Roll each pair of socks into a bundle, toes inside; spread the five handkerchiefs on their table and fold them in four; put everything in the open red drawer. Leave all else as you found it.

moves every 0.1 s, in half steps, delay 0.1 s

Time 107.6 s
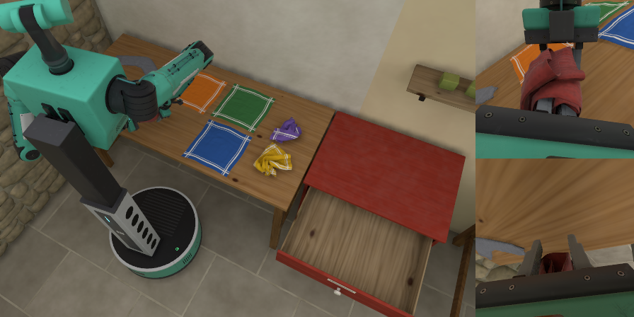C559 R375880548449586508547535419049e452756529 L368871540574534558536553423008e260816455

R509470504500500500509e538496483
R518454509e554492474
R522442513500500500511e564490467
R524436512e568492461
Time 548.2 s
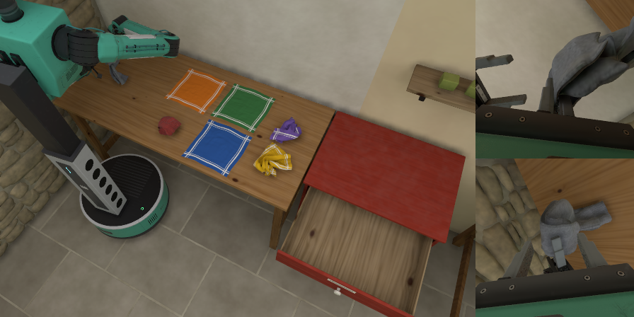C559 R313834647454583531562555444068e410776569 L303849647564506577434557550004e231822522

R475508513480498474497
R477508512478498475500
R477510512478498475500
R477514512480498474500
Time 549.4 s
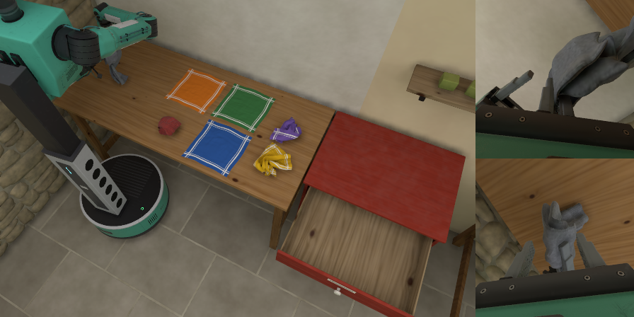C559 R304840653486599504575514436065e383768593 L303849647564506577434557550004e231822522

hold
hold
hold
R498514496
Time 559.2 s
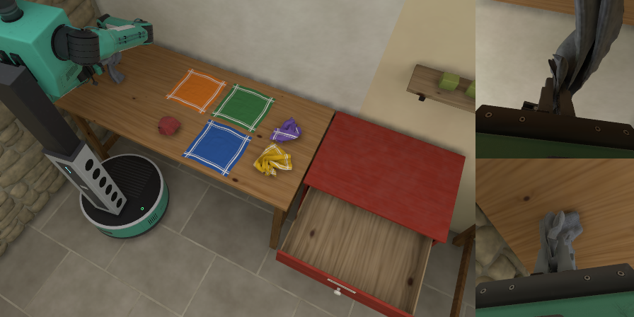C559 R302857653486599504576514436008e377775591 L299861642564511576423501564006e234821519

hold
L501498497500500500500
hold
hold
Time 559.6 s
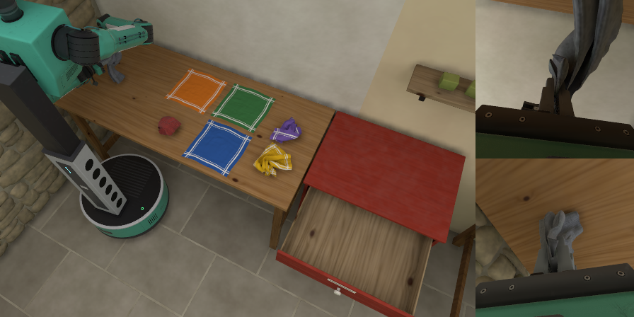C559 R302857653486599504576514436008e377775591 L299861642564511576423500564004e235821518

hold
hold
R502498499500500500512
R504500503500500500524
R505500504
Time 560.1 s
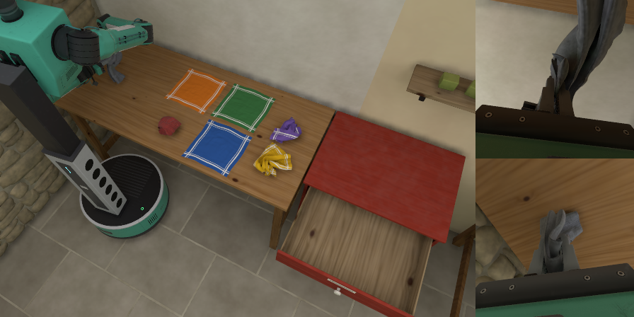C559 R303857653486599504576514436029e377775591 L299861642564511576423500564004e235821518

R505498504500500500513
R505498506
R508496507500500500505
R512488510
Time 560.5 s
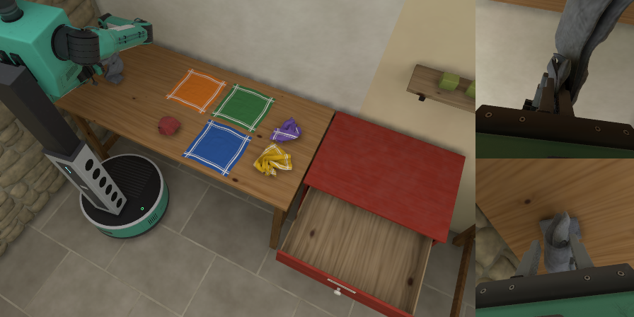C559 R304857654486599504576513436045e376775591 L299861642564511576423500564004e235821518

R515476512500500500505
R519462515
R522452516500500500505
R522452513
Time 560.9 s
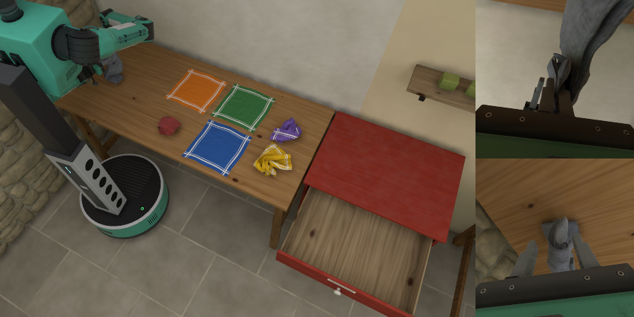C559 R307852657486599504576513436055e378772592 L299861642564511576423500564004e235821518

R521460505501500502505
R517470494509502513500
R518478482516502523505
R523482470519504528500
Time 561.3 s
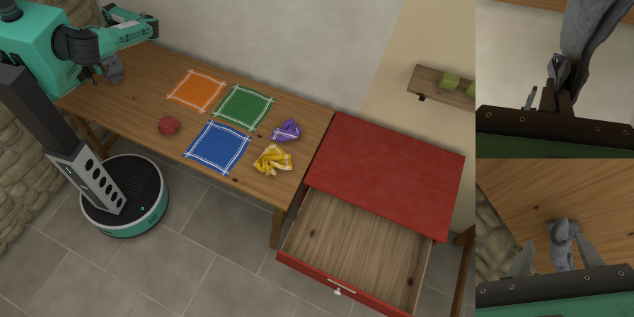C559 R311843659479597508574521436070e385769591 L299861642564511576423500564004e235821518

R525480465519504528505
R525484456519502528500
R522484455519502528505
R519488454519504528500 L498496496505500504500
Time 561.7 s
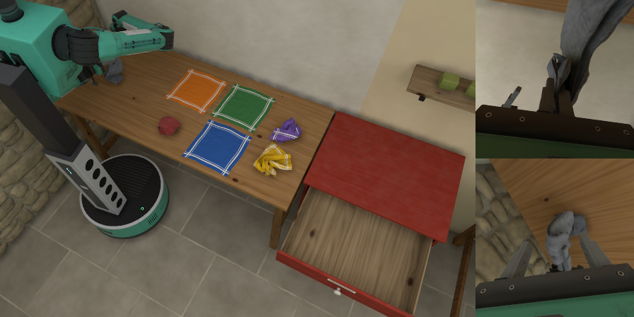C559 R317839651460589523566545440080e403773577 L299861642564511576423500564004e235821518

R516490456519504528500 L498490496506500508500
R510494454518502527500 L495484496507502510500
R506496454520502526500 L495478496510502511500
R500500453521504523500 L495474494510502511500
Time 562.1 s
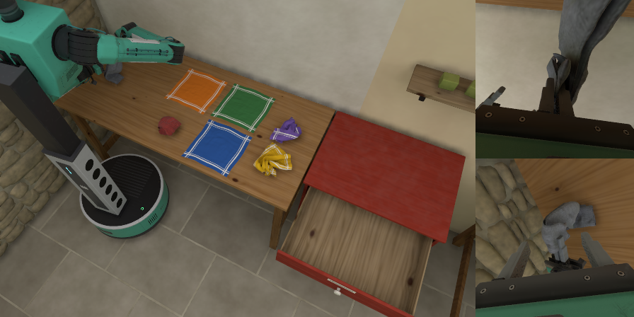C559 R321838641443574536553566446080e416778560 L299858641564511576424493565004e234820518

R499502449519504524500 L495468494510500511500
R495502446519504524500 L495464494510500511500
R491506444519504524500 L494462492510502511500
R488510441521504523500 L494462492509502509500
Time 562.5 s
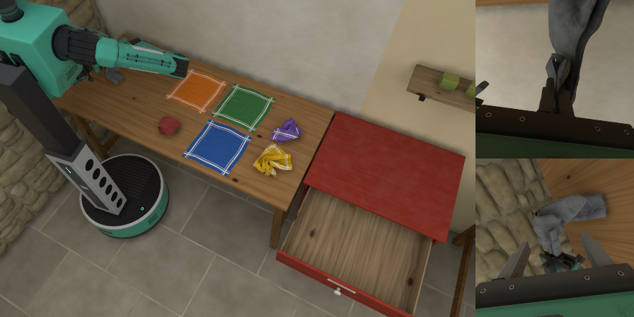C559 R321838632434559546540580455080e421783543 L298853640563511577425483564004e230820516

R488510446518504522500 L494464492509502509500
R491506464512502514500 L495476496
hold
hold
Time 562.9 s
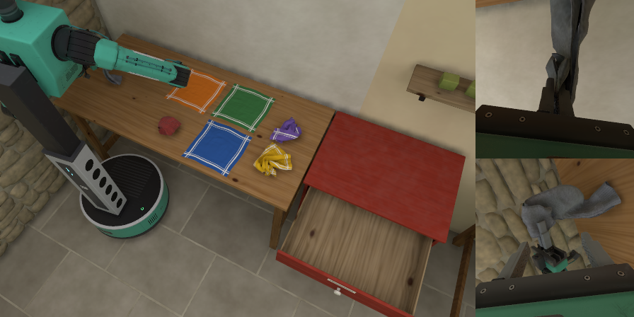C559 R319841621427542555526590465080e423786532 L297846639564511576427475564004e223820516

hold
hold
hold
R494498496 L496498497
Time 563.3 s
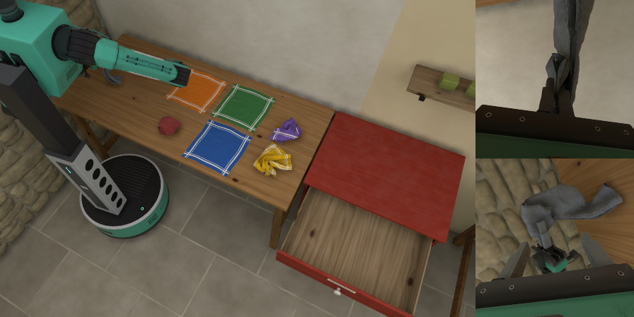C559 R319841622427542554526590465080e423786532 L298846639564511576427475564004e223820516

R492498497
hold
L496500497
hold
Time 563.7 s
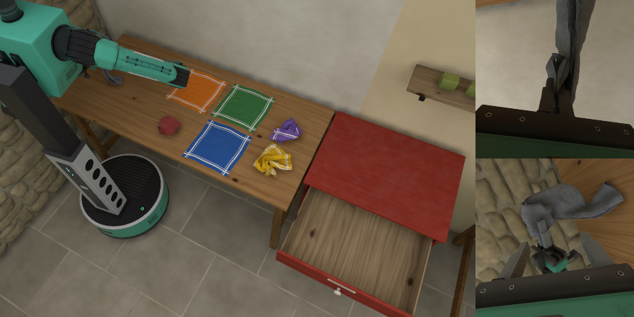C559 R318841621427542554526590465080e423787532 L297846639564511576427475564004e223820516

hold
hold
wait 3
L495498494504500516500e474500507
L489496488508500529500e467498501
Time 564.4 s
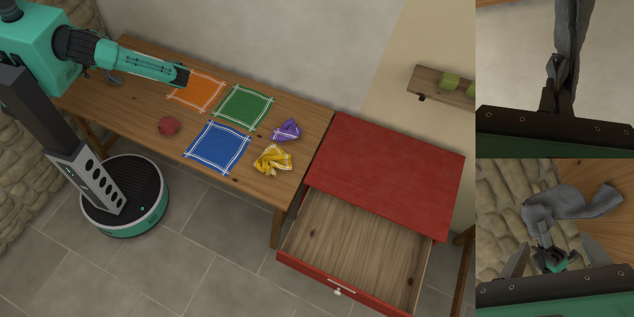C559 R318841621427542554526590465080e423787532 L297846639563512576428474564004e223820515

L486496485512502532500
L487496484514502536500
L493498490530508550500
L497500495546514564500
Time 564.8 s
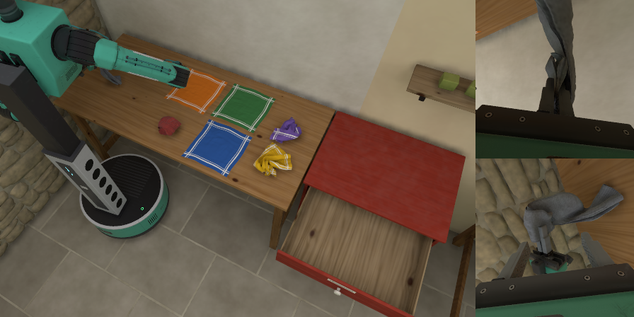C559 R318841621427542554526590465080e423787532 L295845637561519577437454562004e223818511

L498500501555518568500
L496498502555518568500
L496498500556518570500
L498498496556518570500
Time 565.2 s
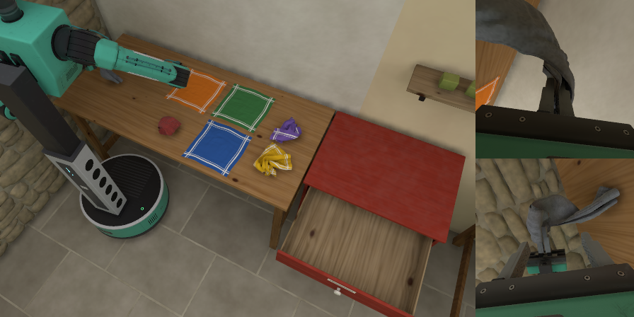C559 R318841621427542554526590465080e423787532 L295846636560521577479411541004e214819515

L500498496554518571500
L501498497554518571500
L497498499556518570500
L497500499556518570500
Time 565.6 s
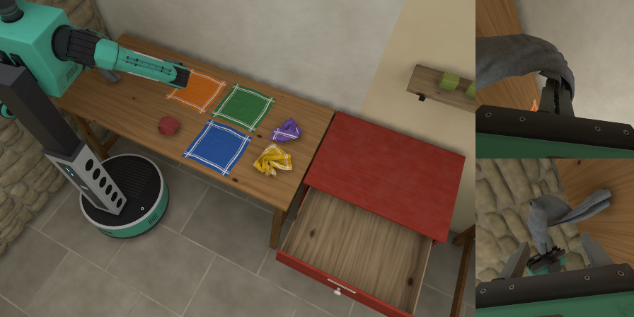C559 R318841621427542554526590465080e423787532 L295845636560521577533406499004e210819518

L497500499553518569500
L497498499553518569500
L499498498554518571500
L499500498556518570500
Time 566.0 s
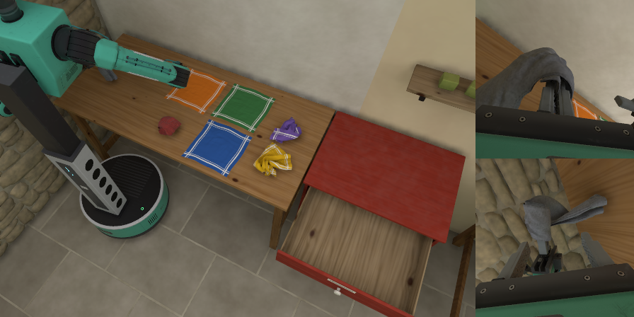C559 R318841621427542554526590465080e423787532 L295845636561521577575451454004e206819521

L497500499556518570500
L497498499552516566500
L497496499532510540500
L499498498
